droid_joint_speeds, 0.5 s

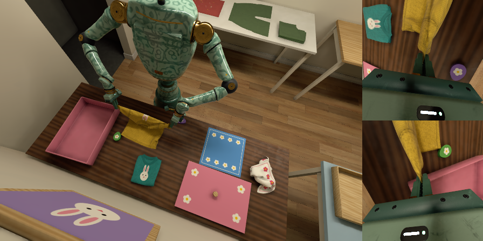R joints 34 56 -68 109 53 -57 -19, 412 -234 130, 40 24 -89, 91 0 41, 3. L joints 39 50 -75 109 51 -61 -11, 413 190 130, 39 -24 -89, -92 0 -40, 4. Torso joints 495. Base. Camera 811 346 1124, -42 -10 -90, -32 95 5

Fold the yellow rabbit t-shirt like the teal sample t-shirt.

[-0.22, -0.02, -0.08, -0.03, -0.39, 0.15, 0.17, 0.95, -0.25, -0.02, -0.04, -0.02, -0.38, 0.12, 0.12, 0.97, 0.000, 0.000, 0.000, 0.000]
